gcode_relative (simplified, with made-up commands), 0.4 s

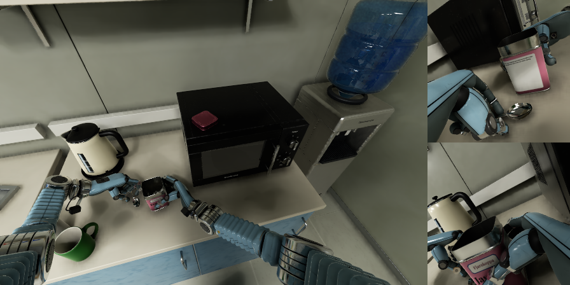R 452 224 52, -23 90 -37, 97 25 1, 74, tips 16 44 129, 25 134 128, 6 136 128, -11 136 123, -27 133 106. L 467 344 16, -17 -22 -96, -73 69 -2, 3, tips 15 -69 124, 16 -107 127, 7 -69 81, -9 -63 72, -20 -61 62. Camera 102 2 691, 71 1 -70, 2 -100 0

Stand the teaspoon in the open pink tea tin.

T1 G91 G1 X0.0 Y0.0 Z0.0 A0.0 B0.0 C0.0 S59.6
T2 G91 G1 X15.5 Y6.5 Z-1.1 A0.6 B-0.5 C0.0 S1.6
T2 M100 (thumb) 1.3 -3.7 1.0
